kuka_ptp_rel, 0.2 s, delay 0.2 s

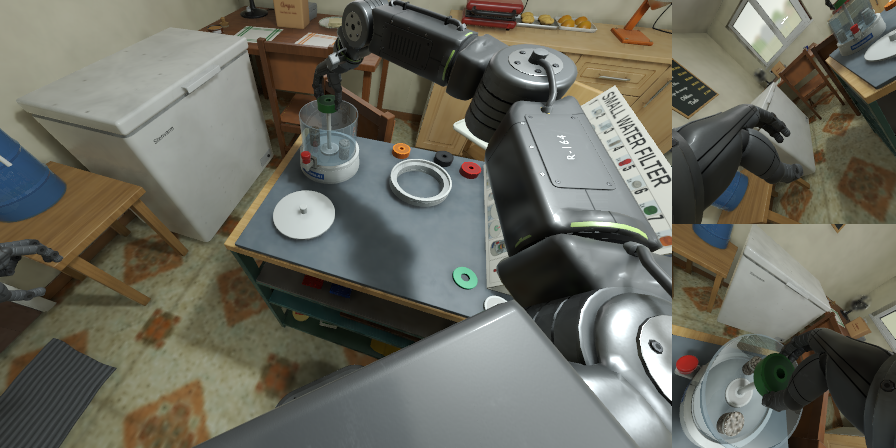R joints 99 35 -97 56 96 -56 1, 706 -239 210, 0 0 -100, 94 35 0, 47, tips 13 7 104, 21 66 105, 6 66 105, -9 36 47, -18 35 43. L joints 106 100 -111 124 83 -32 2, 457 350 159, 28 -12 -95, -87 39 -31, 40, tips 13 -13 104, 20 -66 105, 5 -65 105, -8 -34 56, -18 -32 50. Torso joints 692. Base. Head -22 54. Camera 122 -26 533, 55 -22 -81, -37 -93 0

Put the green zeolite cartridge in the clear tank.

R: PTP_REL {A1 -0.18, A2 0.21, A3 -0.04, A4 0.49, A5 -0.25, A6 0.24, A7 0.33}
R: GRIP(31.8)
